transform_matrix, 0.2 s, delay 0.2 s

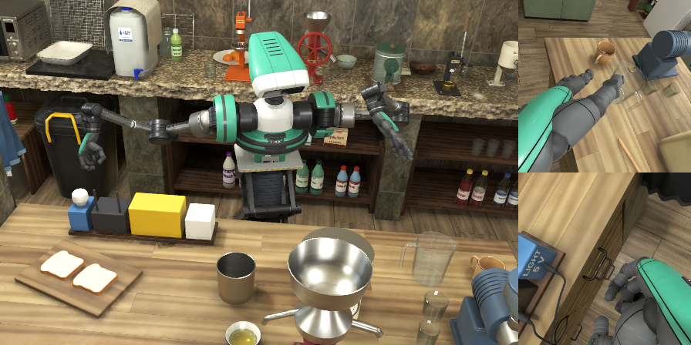R 184 -701 133, 53 51 -68, -2 -79 -61, 10, tips 17 29 107, 18 65 108, 7 44 74, -10 41 65, -21 38 58. L 501 287 334, 63 -50 -59, -38 -86 34, 48, tips 69 -87 87, 34 -144 97, 5 -157 98, -23 -148 94, -49 -123 83. Base. Camera 1955 -391 1209, -83 15 -54, 16 99 3
right matrix: 0.849 -0.023 0.528 0.184 -0.337 -0.793 0.507 -0.701 0.407 -0.609 -0.681 0.133; gripper: 0.010; thumb: 0.017 0.029 0.107; index: 0.018 0.065 0.108; middle: 0.007 0.044 0.074; ring: -0.010 0.041 0.065; little: -0.021 0.038 0.058
left matrix: 0.675 -0.378 0.634 0.501 -0.008 -0.863 -0.505 0.287 0.738 0.335 -0.585 0.334; gripper: 0.048; thumb: 0.069 -0.087 0.087; index: 0.034 -0.144 0.097; middle: 0.005 -0.157 0.098; ring: -0.023 -0.148 0.094; little: -0.049 -0.123 0.083
base: 0.000 0.000 0.000

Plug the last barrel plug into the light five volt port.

right matrix: 0.826 -0.009 0.563 0.138 -0.312 -0.839 0.445 -0.683 0.469 -0.544 -0.696 0.167; thumb: 0.018 0.029 0.106; index: 0.017 0.065 0.108; middle: 0.006 0.044 0.074; ring: -0.010 0.040 0.066; little: -0.021 0.039 0.059
left matrix: 0.675 -0.376 0.635 0.500 -0.008 -0.864 -0.503 0.287 0.738 0.334 -0.586 0.334; index: 0.034 -0.146 0.093; little: -0.049 -0.124 0.082
